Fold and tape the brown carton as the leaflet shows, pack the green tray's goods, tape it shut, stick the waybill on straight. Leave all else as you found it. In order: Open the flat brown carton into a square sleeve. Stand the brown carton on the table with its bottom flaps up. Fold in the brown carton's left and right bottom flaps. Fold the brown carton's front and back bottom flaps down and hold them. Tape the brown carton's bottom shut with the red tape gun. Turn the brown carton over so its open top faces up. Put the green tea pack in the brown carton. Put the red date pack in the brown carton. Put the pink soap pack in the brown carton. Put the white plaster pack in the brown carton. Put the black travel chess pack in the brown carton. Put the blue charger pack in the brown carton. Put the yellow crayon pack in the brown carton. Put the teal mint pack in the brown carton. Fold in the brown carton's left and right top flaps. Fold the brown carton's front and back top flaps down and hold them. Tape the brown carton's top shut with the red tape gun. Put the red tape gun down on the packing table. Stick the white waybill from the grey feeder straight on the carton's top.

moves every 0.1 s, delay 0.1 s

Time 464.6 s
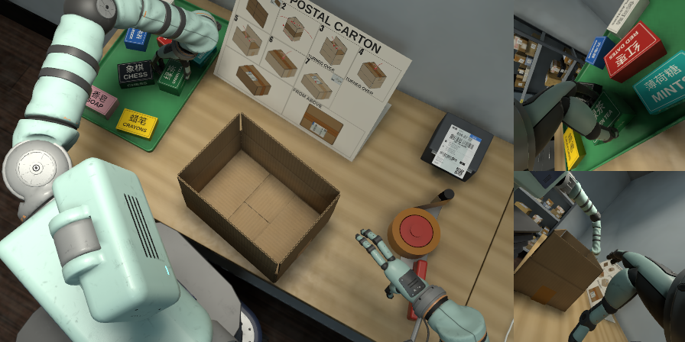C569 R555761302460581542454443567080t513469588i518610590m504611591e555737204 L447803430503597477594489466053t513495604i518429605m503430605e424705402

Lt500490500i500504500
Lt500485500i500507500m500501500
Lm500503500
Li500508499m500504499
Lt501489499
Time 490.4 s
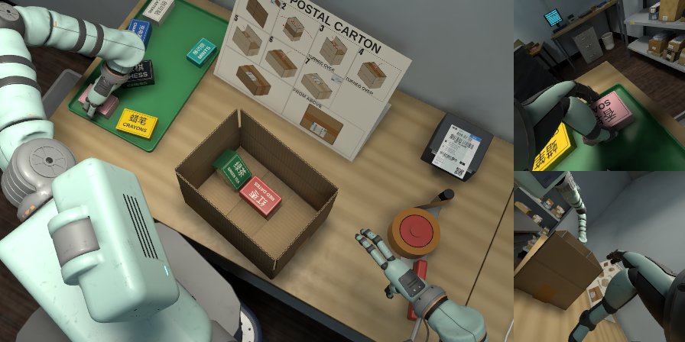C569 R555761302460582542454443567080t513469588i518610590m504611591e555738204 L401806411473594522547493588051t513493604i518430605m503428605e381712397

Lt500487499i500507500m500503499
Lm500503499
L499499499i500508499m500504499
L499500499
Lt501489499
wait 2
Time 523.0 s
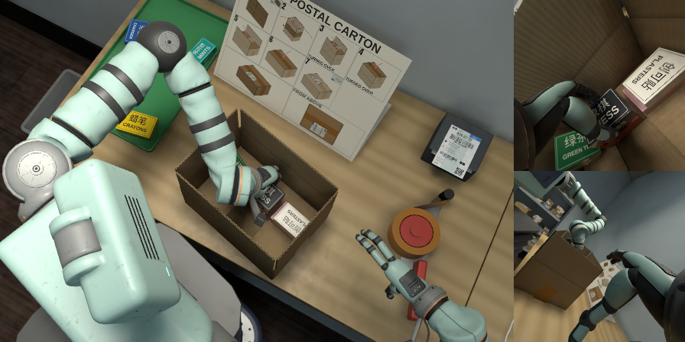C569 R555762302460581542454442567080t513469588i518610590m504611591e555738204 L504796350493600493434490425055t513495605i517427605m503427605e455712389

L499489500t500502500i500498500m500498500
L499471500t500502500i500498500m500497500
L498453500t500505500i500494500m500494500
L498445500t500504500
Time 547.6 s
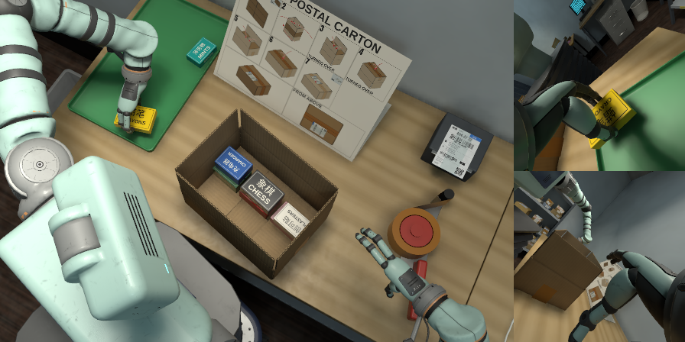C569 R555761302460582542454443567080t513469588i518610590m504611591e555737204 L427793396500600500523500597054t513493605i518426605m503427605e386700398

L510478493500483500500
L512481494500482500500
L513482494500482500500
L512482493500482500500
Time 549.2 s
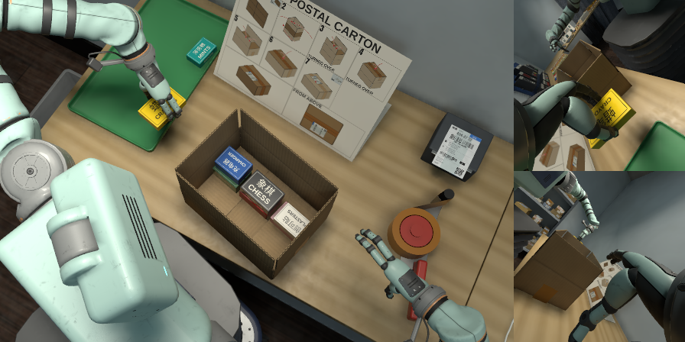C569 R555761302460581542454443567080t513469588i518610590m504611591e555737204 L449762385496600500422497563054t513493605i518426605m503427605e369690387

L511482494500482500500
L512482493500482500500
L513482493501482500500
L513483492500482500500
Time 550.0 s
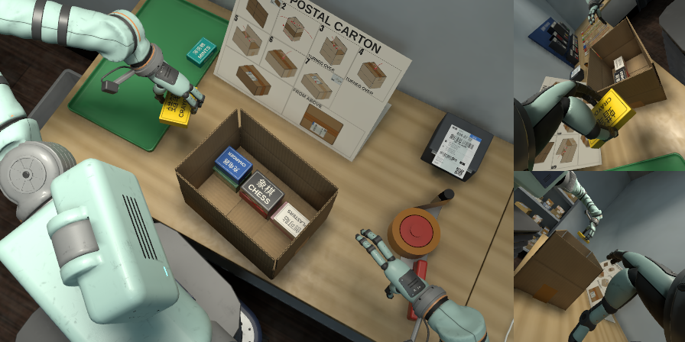C569 R555761302460581542454442567080t513469588i518610590m504611591e555737204 L459751381496600499403496523054t512493605i519426605m503427605e368688385

hold
hold
L507494494500492500500
L516489489500485500500
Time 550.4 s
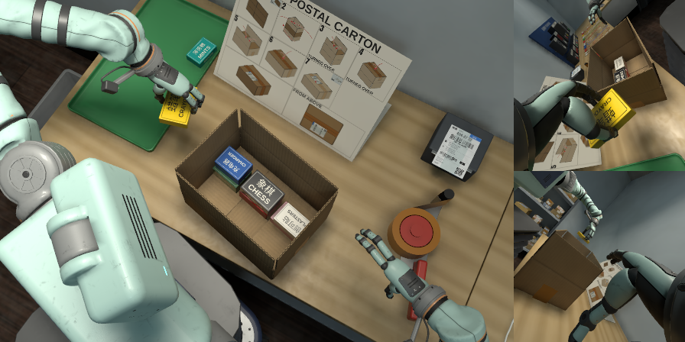C569 R555761302460582542454443567080t513469588i518610590m504611591e555737204 L460750380496600498402496518054t512493605i519426605m503427605e369688386

L520489486501482500500
L521491485501481500500
L523493483500481500500t501489499
L524495481499482500500
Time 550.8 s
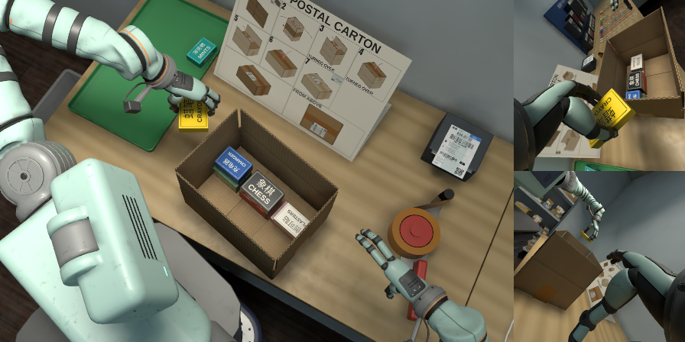C569 R555761302460582542454443567080t513469588i518610590m504611591e555737204 L470747374495600498401495491054t512493604i519426605m503427605e379683390

L526497480499482500500
L527498479500481500500
L527498478500481500500e556479501
L527498478500481500500
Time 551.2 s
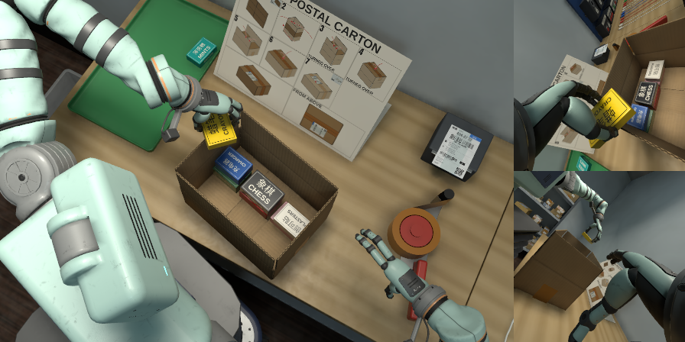C569 R555761302460582542454443567080t513469588i518610590m504611591e555737204 L482746365495600497407494464054t513492604i519426605m503427605e402676393

L527498479500481500500
L527498479500481499500
L526499479500482499500
L525501480500482500500
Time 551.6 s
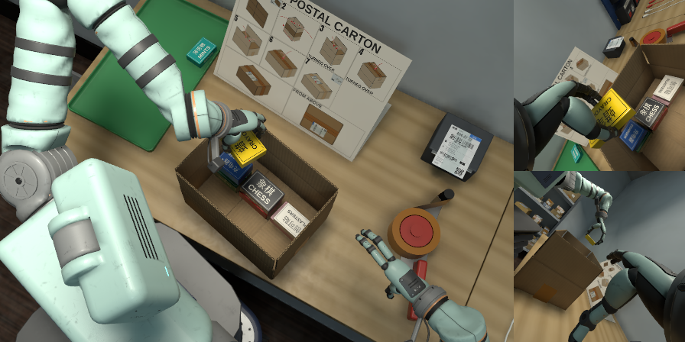C569 R555761302460581542454443567080t513469588i518610590m504611591e555737204 L495746356495600496421494439054t513492604i519426605m503427605e427667387

L522508483500484500500
L517517487500488500500
L509531492500493499500
L502544497
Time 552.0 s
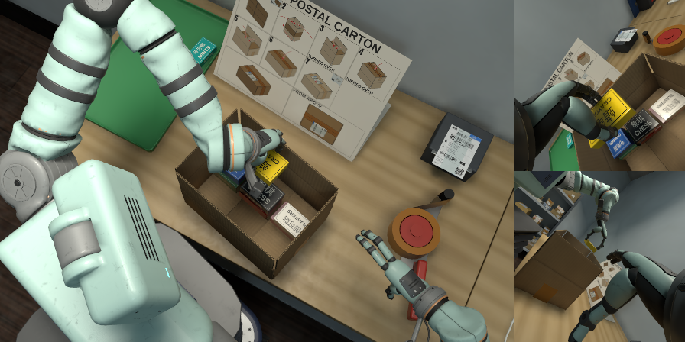C569 R555762302460581542454442567080t513469588i518610590m504611591e555737204 L504755351496600496434494425054t513492604i519426605m503427605e446668379

L499551500
L498552501
L498552501
L498549500
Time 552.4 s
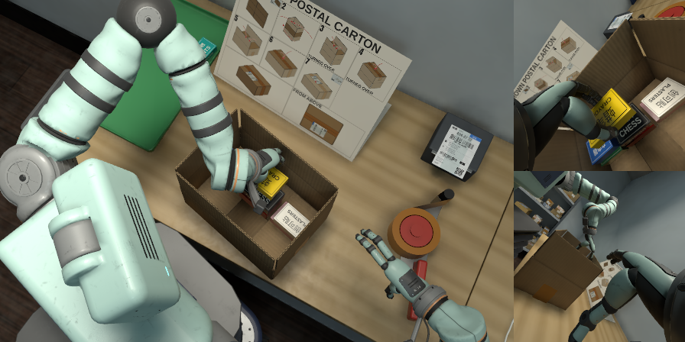C569 R555761302460582542454443567080t513469588i518610590m504611591e555737204 L504778351496600496434494425054t513492604i519426605m503427605e457685381

L498538499
L498526500499500500500
L498513501
Lt501490500m499506500
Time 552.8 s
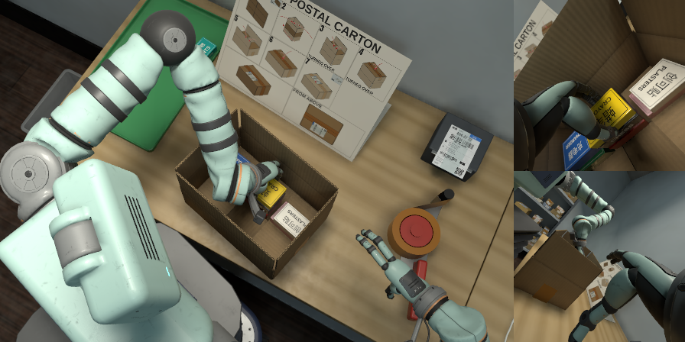C569 R555761302460581542454442567080t513469588i518610590m504611591e555737204 L504791351496600495434494425054t513493604i519426605m503427605e461696382

hold
hold
Lt501491500i500503500m500504500
L498498500t500497500i500501500m500501500
L498495500t500501500i500499500m500499500
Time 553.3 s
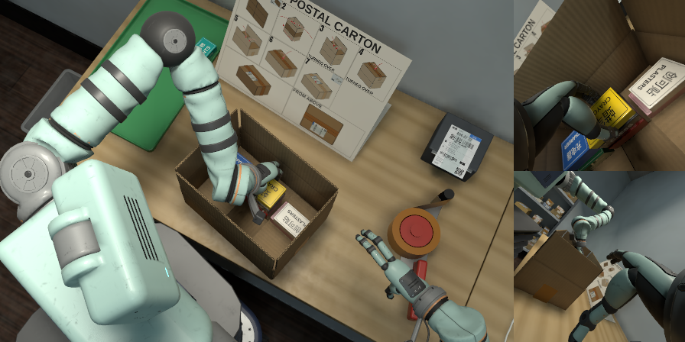C569 R555762302460581542454442567080t513469588i518610590m504611591e555737204 L504791351496600495434494425054t514493605i519426605m503427606e461696382

L498490500i500499500m500499500
L499471500t500502500i500498500m500498500
L498452500t500502500i500497500m500497500
L498444500t500506500i500495500m500495500
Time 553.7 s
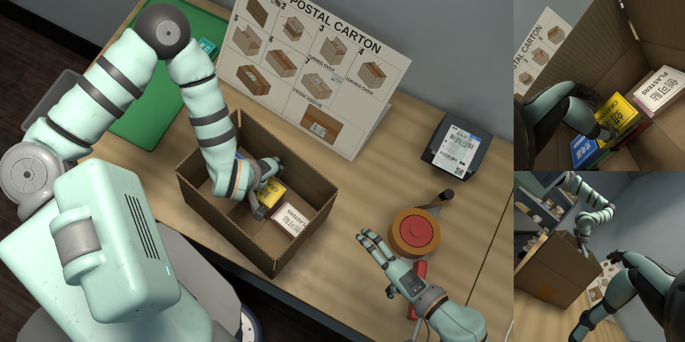C569 R555762302460581542454442567080t513469588i518610590m504611591e555737204 L504779351496600495434494425059t513495605i519424605m503425606e457686382

L498444500t500505500i499498500m501497500
L498444500
L497446501t499501500
L493455509501497500500
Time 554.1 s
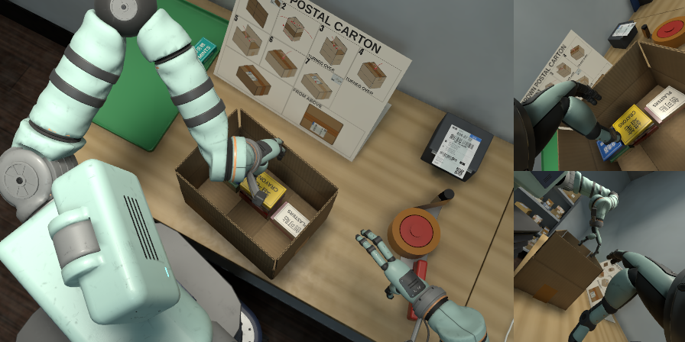C569 R555761302460581542454442567080t513469588i518610590m504611591e555737204 L503755351496600495434494425066t513500605i518421605m503422606e445668380

L487467520501493499500
L479482532501489498500
L472493542501486497500
L470498547501485496500
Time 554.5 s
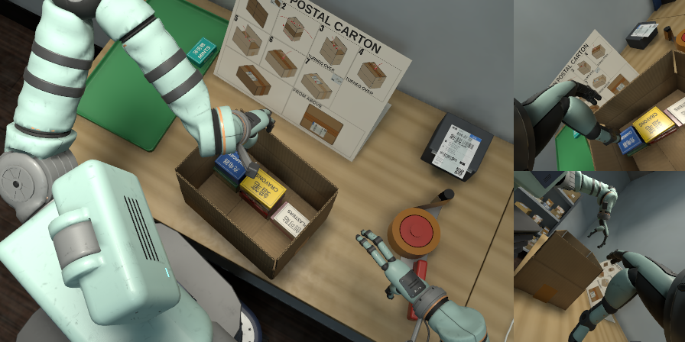C569 R555761302460581542454442567080t513469588i518610590m504611591e555737204 L495746364500600496446496416066t513500605i518421605m504422606e429664384

L470500548501484496500
L470501547502484497500
L471502545502483497500
L475506542502483496500
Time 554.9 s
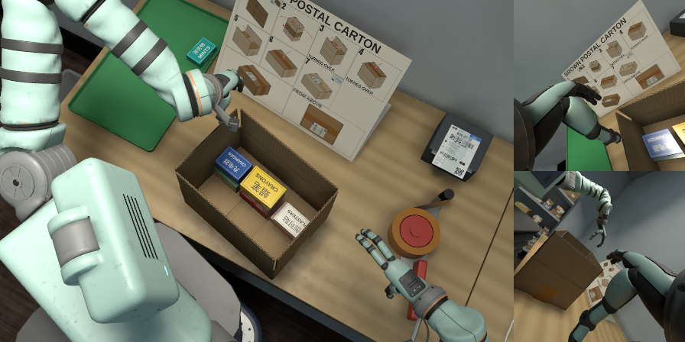C569 R555761302460581542454442567080t513469588i518610590m504611591e555737204 L482747384507600498468500405066t513500605i518421605m504422606e411668389

L478510540502483496500
L482514538501483497500
L485518536501482496500e496510506
L488521533502482496500e503513507
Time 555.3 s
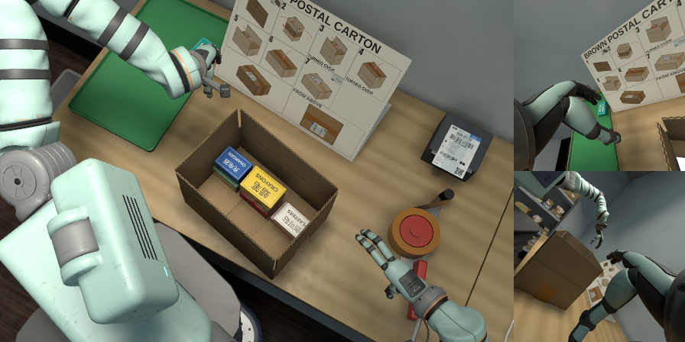C569 R555761302460581542454442567080t513469588i518610590m504611591e555737204 L474753401513599501494502400066t513500605i518421605m504422606e404673392

L490523530502482496500e503521511
L491525529502482496500
L492525529502483496500e507521510
L493521524501485496500e504521509
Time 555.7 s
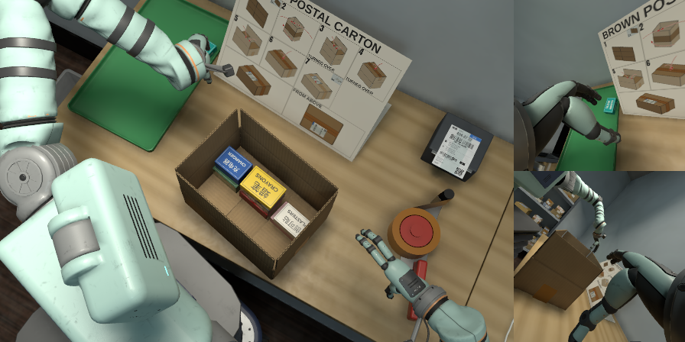C569 R555761302460581542454443567080t513469588i518610590m504611591e555737204 L471764414517598508521504402066t513500605i518421605m504422606e406682397

L494518520501487497500e503520508
L497516516501489497500e493540512
Re501501502 L498515514501491497500e479567514
L495513516502491497500e475579509
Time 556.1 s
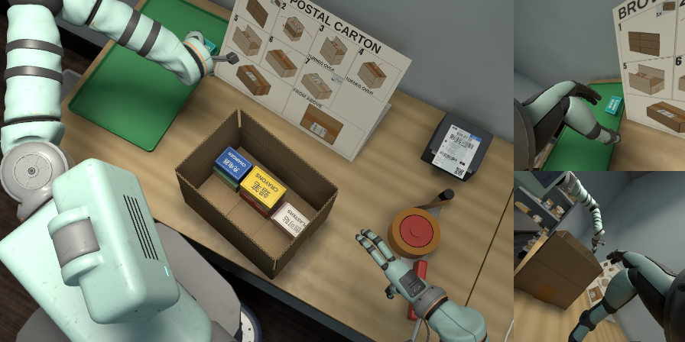C569 R555762302460581542454442567080t513469588i518610590m504611591e555737204 L470772422519597512538504407066t513500605i518421605m504422606e402700402

L493511517502490497500e479575501
L493512516501490497500e487568495
L494516520501488496500e494568489
L493522526502484496500e502564486
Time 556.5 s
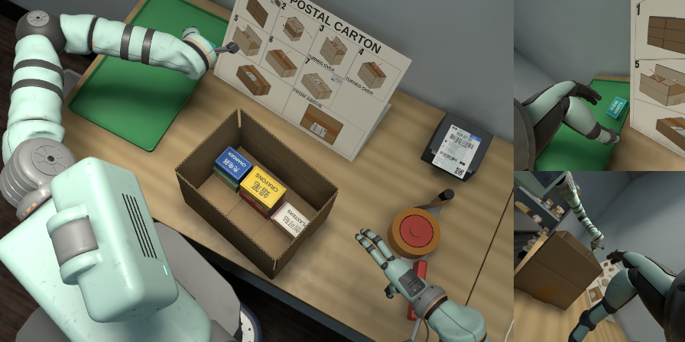C569 R555761302460581542454443567080t513469588i518610590m504611591e555737204 L467778430521596516553503415066t513500605i518421605m504422606e396731400

L492526528502482496500e508552485
L493527528502482495500e512540486
L493526528502482495500e515530488
L494525527503483496500e518522490
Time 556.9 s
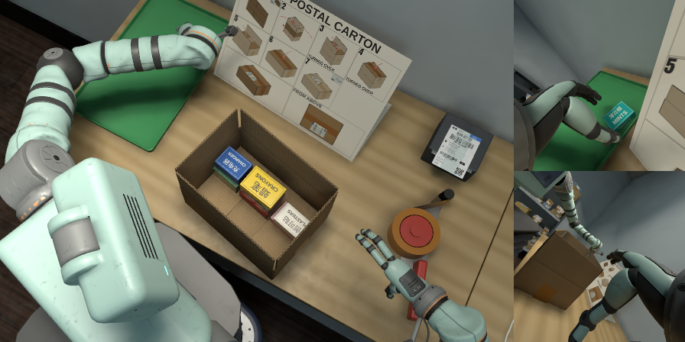C569 R555761302460582542454443567080t513469588i518610590m504611591e555737204 L463791444521595523574500433066t513500605i518421605m504422606e400749394

L496516518502489497500e514513494
hold
hold
L501498499501500500500
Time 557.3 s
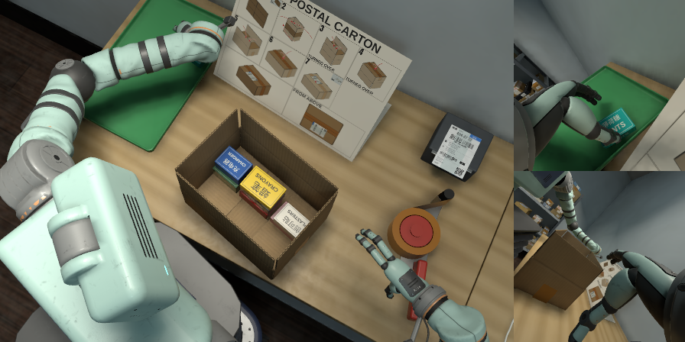C569 R555761302460581542454443567080t513469588i518610590m504611591e555737204 L462795448521594527581499441066t513500605i518421605m504422606e403753393

hold
hold
L502509501e505508496
L503523501e510518490
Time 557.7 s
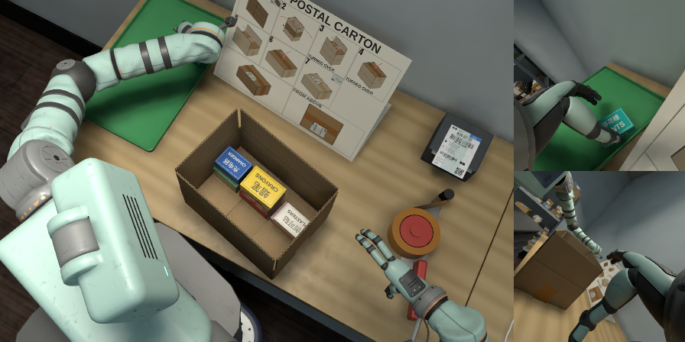C569 R555761302460581542454443567080t513469588i518610590m504611591e555737204 L462797449521594527581499441066t513500605i518421605m504422606e404754392

L503527500e510520487
L501522500e507516489
L499512500e504510493
L499504499
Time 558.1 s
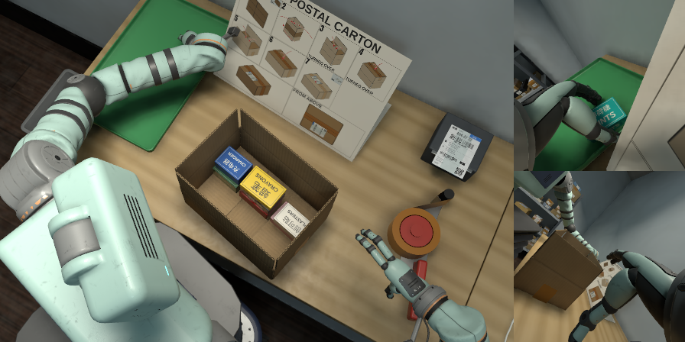C569 R555761302460581542454443567080t513469588i518610590m504611591e555737204 L463807449521594527581499441067t513501605i518421605m504422606e408761388

hold
hold
Lt499499500i500503500m500501500
Lt499500500i500506500m500505500
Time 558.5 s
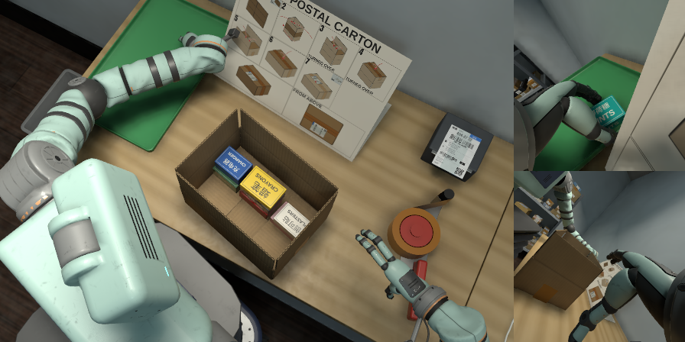C569 R555761302460581542454442567080t513469588i518610590m504611591e555737204 L463807449521594527581499441067t513502604i518422605m504422606e408761387

Li500506500e501503497
Li500506500m500505500
Li500506500m500505499
L499499500i500506500m500505499
